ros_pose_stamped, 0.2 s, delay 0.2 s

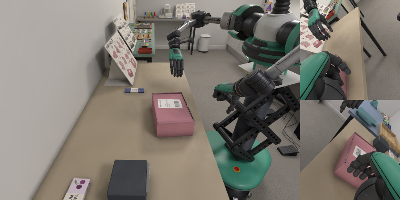R 475 -121 142, 3 16 -99, 17 97 16, 61, tips 15 9 124, 21 85 125, 4 85 125, -13 85 122, -28 87 109. L 406 222 143, 1 -18 -98, -4 98 -18, 40, tips 15 -9 125, 15 -84 126, 7 -43 75, -10 -40 66, -21 -39 60. Base. Camera 847 741 560, -19 -82 -55, -97 23 0
right_pose: {position: {x: 0.4754, y: -0.1206, z: 0.1419}, orientation: {x: 0.085, y: 0.993, z: 0.081, w: 0.007}}
right_gripper: {position: 0.0608}
right_thumb: {thumb_x: 0.0145, thumb_y: 0.0089, thumb_z: 0.1243}
right_index: {index_x: 0.0215, index_y: 0.0845, index_z: 0.1252}
right_middle: {middle_x: 0.0041, middle_y: 0.0848, middle_z: 0.1253}
right_ring: {ring_x: -0.0127, ring_y: 0.0852, ring_z: 0.1215}
right_little: {little_x: -0.0277, little_y: 0.0873, little_z: 0.1093}
left_pose: {position: {x: 0.4058, y: 0.2216, z: 0.1433}, orientation: {x: -0.019, y: 0.996, z: -0.088, w: 0.002}}
left_gripper: {position: 0.0395}
left_thumb: {thumb_x: 0.0149, thumb_y: -0.0089, thumb_z: 0.1248}
left_index: {index_x: 0.0152, index_y: -0.0837, index_z: 0.1256}
left_middle: {middle_x: 0.0066, middle_y: -0.0431, middle_z: 0.0745}
left_ring: {ring_x: -0.0097, ring_y: -0.0401, ring_z: 0.0661}
left_little: {little_x: -0.0214, little_y: -0.0390, little_z: 0.0596}
base: {forward: 0.0000, left: 0.0000, turn_left: 0.000}

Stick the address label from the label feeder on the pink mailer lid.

right_pose: {position: {x: 0.4133, y: -0.2033, z: 0.1407}, orientation: {x: 0.025, y: 0.996, z: 0.085, w: -0.003}}
right_thumb: {thumb_x: 0.0146, thumb_y: 0.0082, thumb_z: 0.1239}
right_index: {index_x: 0.0215, index_y: 0.0847, index_z: 0.1260}
right_middle: {middle_x: 0.0042, middle_y: 0.0848, middle_z: 0.1253}
right_ring: {ring_x: -0.0129, ring_y: 0.0851, ring_z: 0.1214}
right_little: {little_x: -0.0282, little_y: 0.0868, little_z: 0.1092}
left_pose: {position: {x: 0.4057, y: 0.2218, z: 0.1434}, orientation: {x: -0.019, y: 0.996, z: -0.088, w: 0.003}}
left_gripper: {position: 0.0393}
left_thumb: {thumb_x: 0.0150, thumb_y: -0.0090, thumb_z: 0.1248}
left_index: {index_x: 0.0152, index_y: -0.0839, index_z: 0.1256}
left_middle: {middle_x: 0.0066, middle_y: -0.0431, middle_z: 0.0746}
left_ring: {ring_x: -0.0098, ring_y: -0.0401, ring_z: 0.0657}
left_little: {little_x: -0.0213, little_y: -0.0391, little_z: 0.0589}
